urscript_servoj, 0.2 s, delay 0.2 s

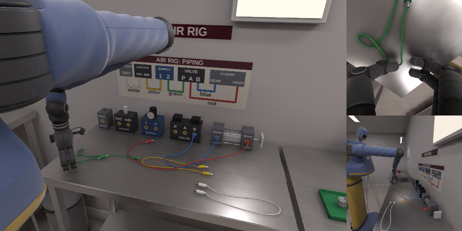R joints 88 7 -116 112 -66 -12 -27, 535 103 14, 0 0 -100, -77 -64 0, 23, tips 0 -24 159, 15 22 160, -15 22 160. Torso joints 878. Base. Camera -143 -530 636, 88 23 -43, 25 -97 1
servoj([1.5397, 0.1196, -2.0264, 1.9556, -1.1599, -0.2033, -0.4643])
rq_move(217)
set_thumb([0.000, -0.024, 0.159])
set_index([0.015, 0.022, 0.160])
set_middle([-0.015, 0.022, 0.160])
set_torso([0.878])
set_base([0.000, 0.000, 0.0000])

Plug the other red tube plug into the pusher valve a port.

servoj([1.5576, 0.1243, -2.0106, 1.9736, -1.1737, -0.1857, -0.4514])
rq_move(216)
set_base([0.000, 0.000, -0.0002])
